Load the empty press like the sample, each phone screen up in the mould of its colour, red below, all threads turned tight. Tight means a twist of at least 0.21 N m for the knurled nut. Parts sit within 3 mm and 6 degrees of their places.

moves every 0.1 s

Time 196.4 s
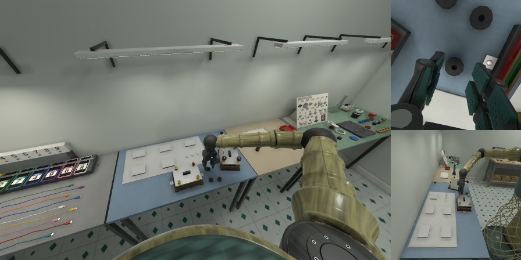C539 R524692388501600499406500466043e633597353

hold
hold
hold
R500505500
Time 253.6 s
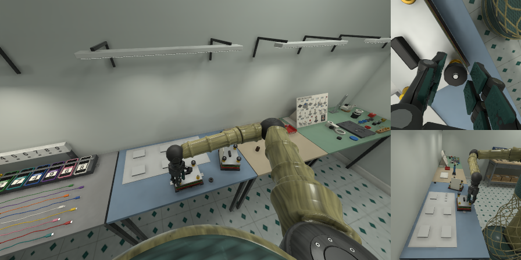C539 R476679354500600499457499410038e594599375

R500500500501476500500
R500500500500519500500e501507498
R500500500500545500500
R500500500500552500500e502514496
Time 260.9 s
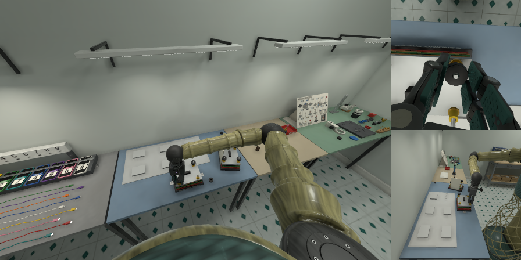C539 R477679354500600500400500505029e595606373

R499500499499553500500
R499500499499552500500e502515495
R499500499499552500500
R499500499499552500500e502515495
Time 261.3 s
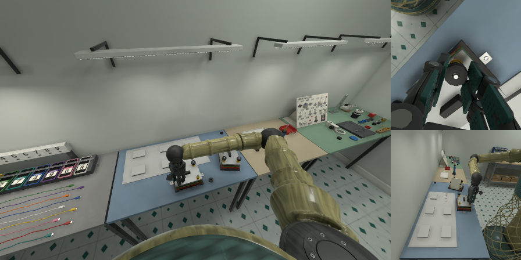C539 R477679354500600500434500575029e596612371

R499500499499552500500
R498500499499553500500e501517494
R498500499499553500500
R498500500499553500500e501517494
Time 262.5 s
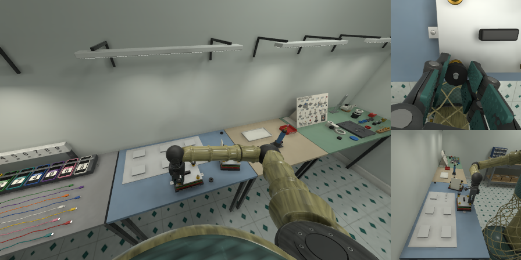C539 R477679354500600500600500490029e596632362

R499500502500553501500
R500500502500553500500e499521489
R500500502500552500500
R500500501500536500500
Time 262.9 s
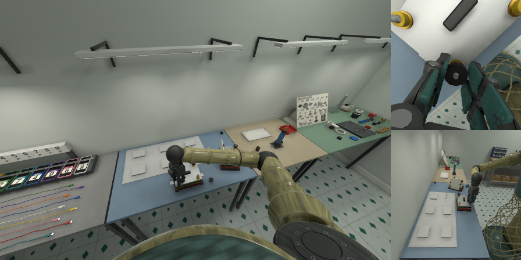C539 R476679354500600499565500424029e595641358

R500500501500516500500
hold
hold
R501500501500500500510
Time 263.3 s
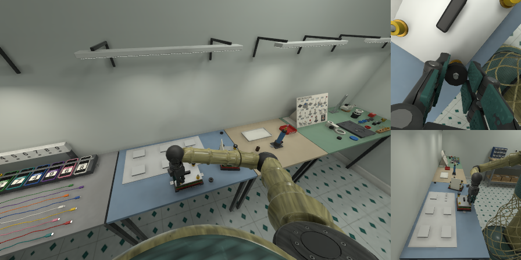C539 R476679354500600499560500420030e595642357

hold
hold
hold
R500500500500499500500
R500500500500484500500e501497501
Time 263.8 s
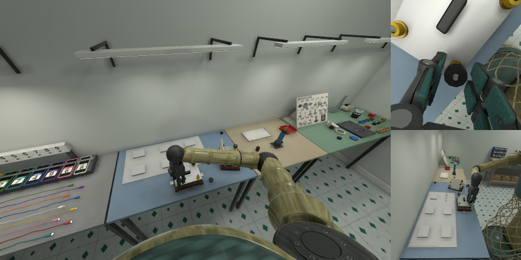C539 R477679354500600499560500420039e596642357

R499500500500462500500
R499500500500450500500e502482510
R500499500500448500500
R500499500500448501500e503482509
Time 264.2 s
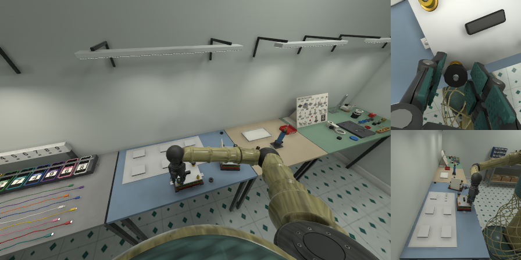C539 R477679354500600499597500475039e596635361

R500499500500447501500
R499500499500447500500e501483508
R499499500500447500500
R500500500500448500500e501484507
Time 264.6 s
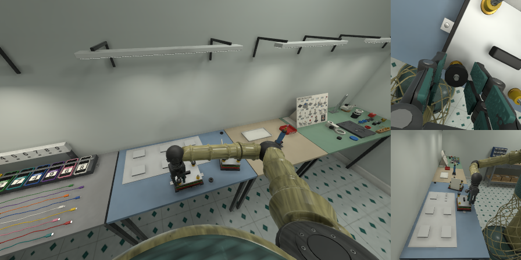C539 R476679354500600499584500554039e596627365

R500500500500448501500
R500499499500448501500e501487505
R500499500500449500500
R499500499500450500500e499486506
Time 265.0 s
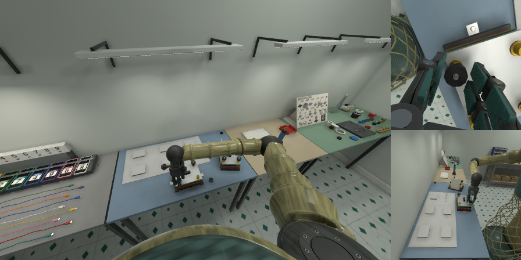C539 R477679354500600499521501598039e597620368

R499499500500449500500
R500500500500450500500e499487505
R500499500500451501500
R499499500500450501500e499488504
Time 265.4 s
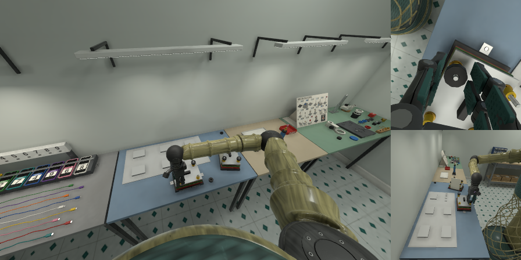C539 R477679354500600499447501585039e596614370

R500500500501449500500
R499500500501450500500e498487505
R500499499500450500500
R500499499500450500500e498487504
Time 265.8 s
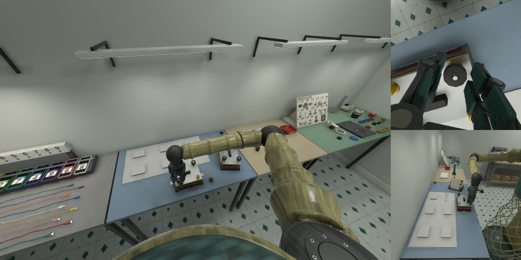C539 R477679354500600499403500523039e595607372

R499499500500450500500
R499500500500455500500e498490503
R500500500500473500500
hold
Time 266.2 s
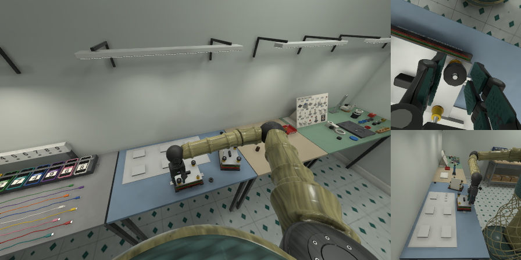C539 R477679354500600499407500463039e595604373

R500500500500499500500
hold
hold
R500499499500522500479
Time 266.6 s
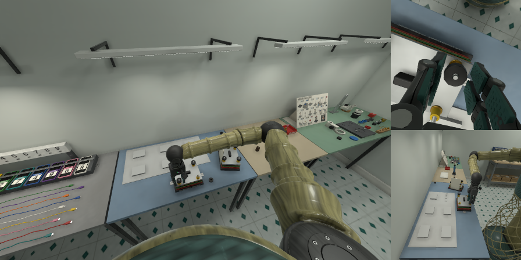C539 R477679354500600499406500466039e594604373

R500499500500545500500e502513496
R500500500500551500500
R499500500500551500500e502514496
R499500500500552500500
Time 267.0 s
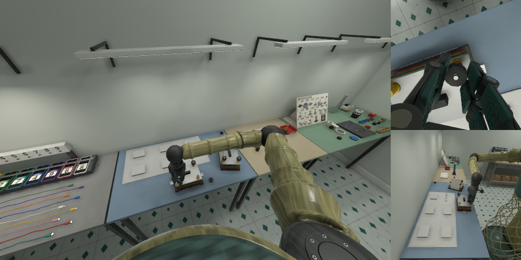C539 R477679354500600500409500542027e595609372

R499500500499552500500e502515495
R499500500499552500500
R499500500500552500500e502514495
R499500500499552500500e501516494
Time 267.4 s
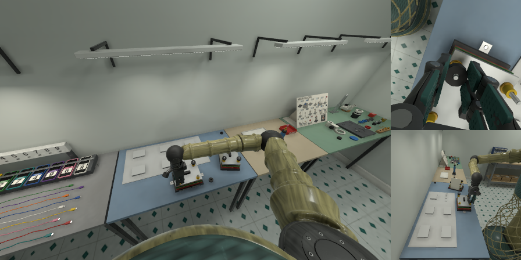C539 R477679354500600500467500594027e596615370

R499500500499552500500
R499500500499546500500e501514495
R499500500499535500500
R499500500499528500500
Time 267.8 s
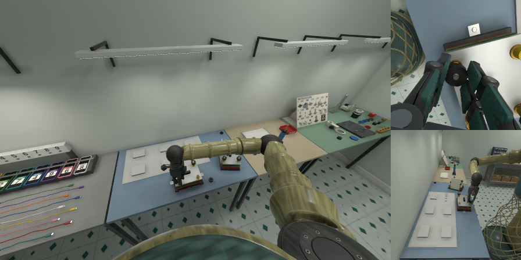C539 R477679354500600500529500596027e596620368

R499500500499526500500e501509496
R499500500499526500500
R499500500499525500500
R499500500499525500500e501509496
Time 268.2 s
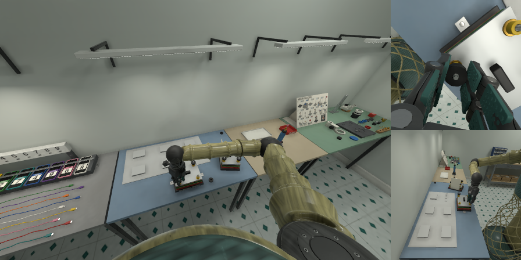C539 R477679354500600500564500577027e596623366

R499500500500526500500
R500500500500526501500
R500500500500525501500e501510495
R500500500500525500500
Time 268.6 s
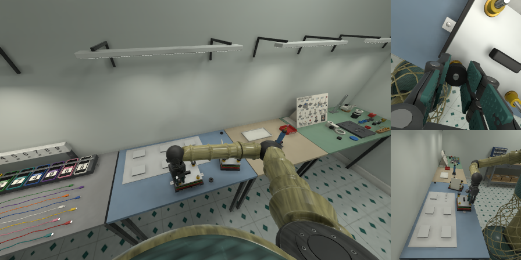C539 R477679354500600500588500547027e597627365

R499500500499526500500
R499500500499525500500e501510495
R500500500500525500500
R500500500500526500500
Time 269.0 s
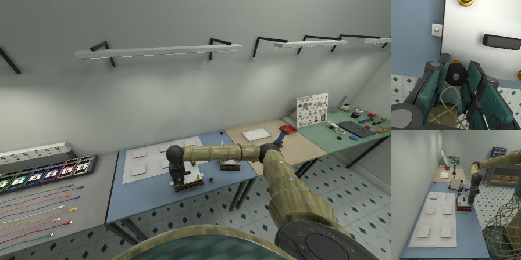C539 R477679354500600499600500509027e596631363

R500500500500526500500
R500500500500525500500e500510495
R500500500500525500500
R500500500500526500500
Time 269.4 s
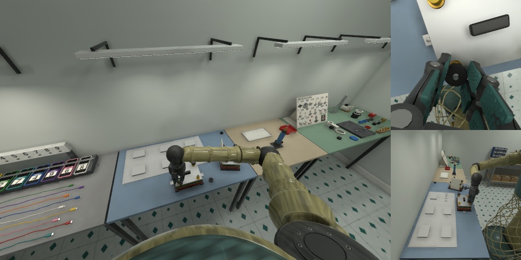C539 R477679354500600499595500470027e596635361

R500500500500526500500e499510495
R500500500500525500500e500504498
R500500500500525500500e501493504
R500500500500525500500
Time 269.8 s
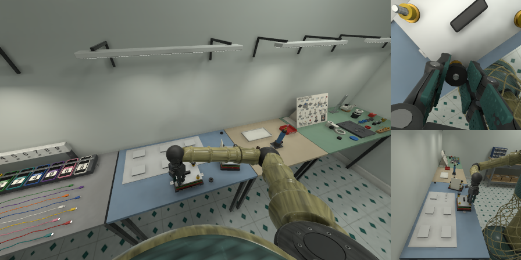C539 R477679354500600500577500436027e596636361

R500500500500525500500
R500500500500520500500
R500500500500510500500
hold
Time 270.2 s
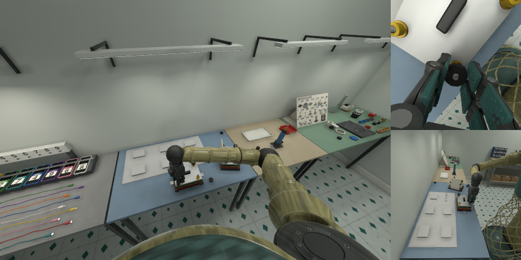C539 R477679354500600500559500420027e596637360

hold
R500500500500499500511
hold
hold
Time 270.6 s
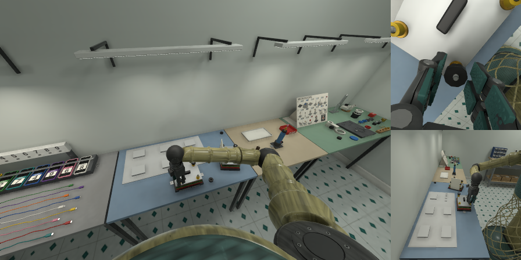C539 R477679354500600500560500420038e596637360

hold
R499500500500497500500
R499500500500478500500
R500499500500458500500e502486506
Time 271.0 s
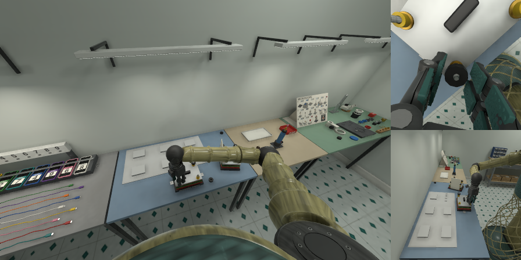C539 R477679354500600500577500437038e596635361

R500499500500450500500
R500500499500449500500e502483508
R500500500500448500500
R500499500500448501500e501484507
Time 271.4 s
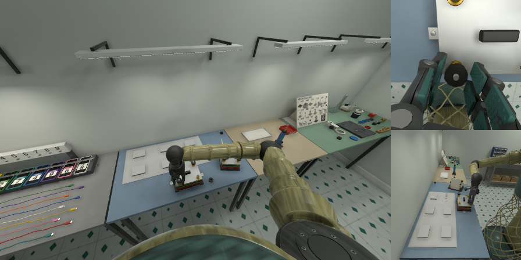C539 R477679354500600500600500510038e596628365

R500499500500448501500
R500500499500448500500e500485506
R499499500500448500500
R499499500500448500500e499486506
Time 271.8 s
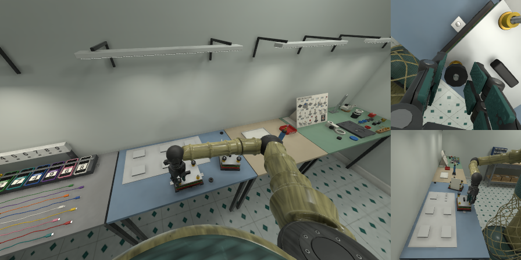C539 R477679354500600500562500579038e597621368

R500500500500460500500
R500500499500482500500
hold
R499500500500500500500
hold
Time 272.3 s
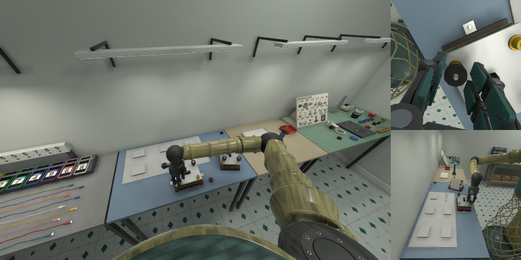C539 R477679354500600500539500592038e596618369

R500500500500506500480
R500500499500516500500
R500500499500523500500e501507497
R500500500500525500500
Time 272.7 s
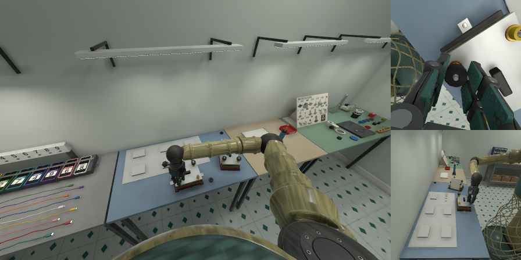C539 R477679354500600500558501582029e597619368

R500500500500524500500e501509496
R500500500500524500500
R500500500500525500500
R500499500499525500500
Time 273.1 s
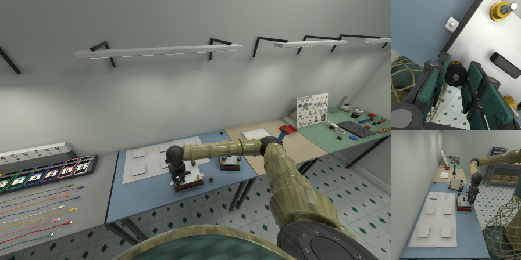C539 R477679354500600500584500554029e597623367

R500499500499524500500e500509496
R500499500500524500500
R500499500500525500500
R500499500500525500500e500509496
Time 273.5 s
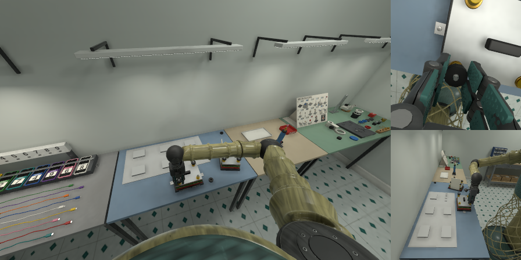C539 R477679354500600500598500519029e597626365

R500499500500524500500
R500499499500524500500
R500499499500525500500
R500499499499525500500e500510495
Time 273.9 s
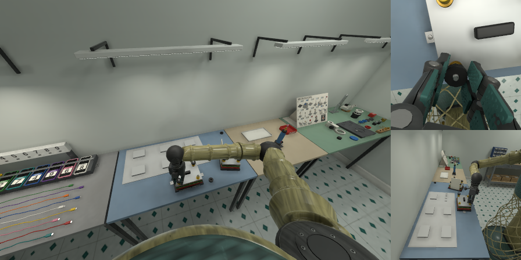C539 R477679354500600500598500481029e597629364

R500499500499524500500
R500499500500524500500
R500499499500525500500
R500499500500525500500e499510495
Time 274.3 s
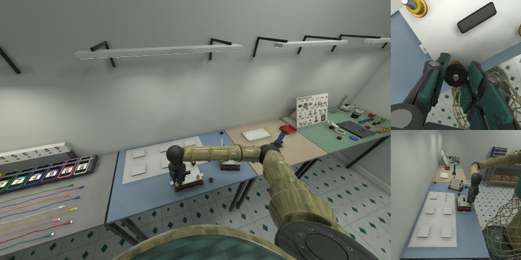C539 R477679354500600500584500446029e597633362

R499499500500525500500
R499499500500525500500
R499499500500519500500
hold
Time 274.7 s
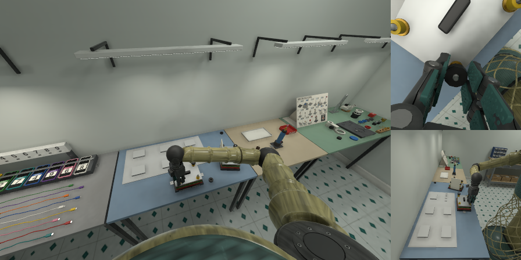C539 R477679354500600500561500421029e596636360

hold
R499499500500500500500
hold
hold
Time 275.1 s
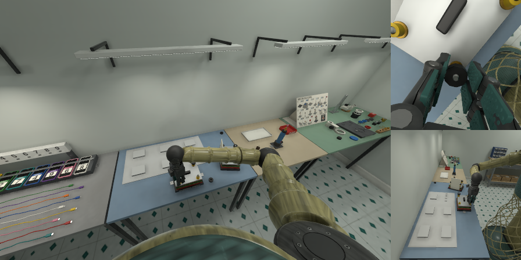C539 R477679354500600500559500420029e596637360

R499499500500499500510
R499499500500499500509
hold
hold
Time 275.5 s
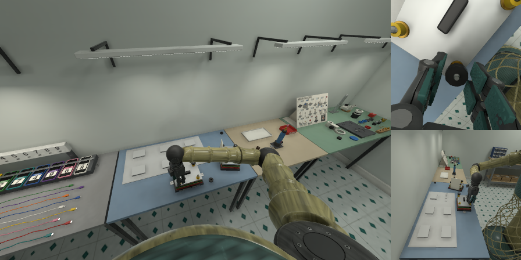C539 R476679354500600500560500420038e596636360

R500500499500488500500e501499501
R500500499500467500500
R500500500500453500500e501484508
R499499500500449500500
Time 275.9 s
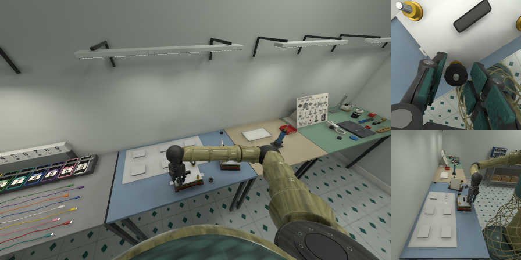C539 R476679354500600500588500452038e596632362

R500500499500448500500e501483507
R500499500500448500500
R500500500500448500500e501484507
R500500500500448500500
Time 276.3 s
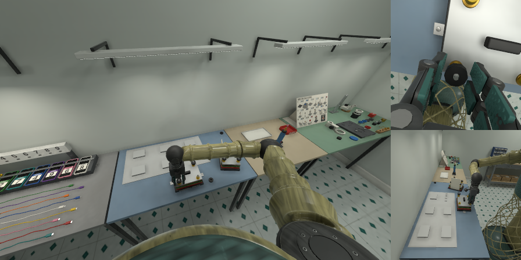C539 R476679354500600500595500530038e596625366

R500500500500449500500e501486506
R499499500500448501500
R500499499500452500500e500487505
R500499500500470500500
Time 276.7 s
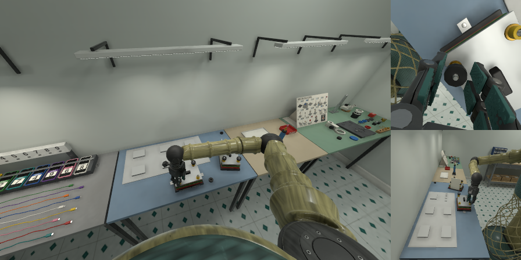C539 R477679354500600500547500588038e596618368

hold
hold
hold
R499499500500511500480
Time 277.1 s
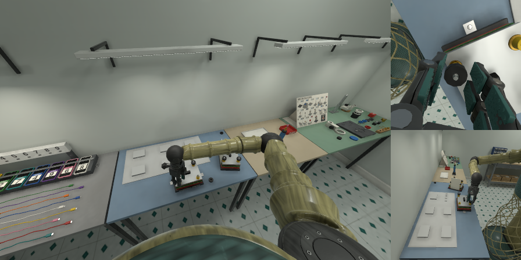C539 R477679354500600499539501592038e596618369

R499499500500521500500
R500500500500524500500e501510496
R500500500500525500500
R500500500500525500500
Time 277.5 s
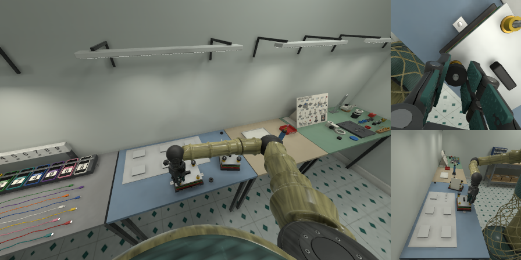C539 R477679354500600499569501573027e597621367

R500500500500525500500
R500500500500525500500e500508497
R500500500500524500500
R500500500500524500500
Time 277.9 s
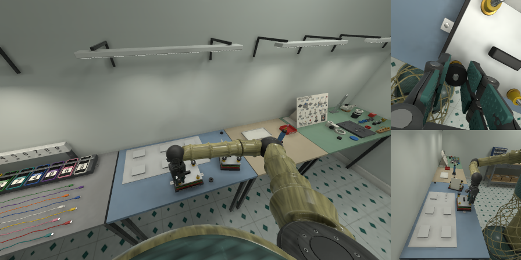C539 R477679354500600500591500542027e597623366

R499500500500525500500e500509496
R499500500499524500500
R500500500499524500500
R500500500500525500500e500509496
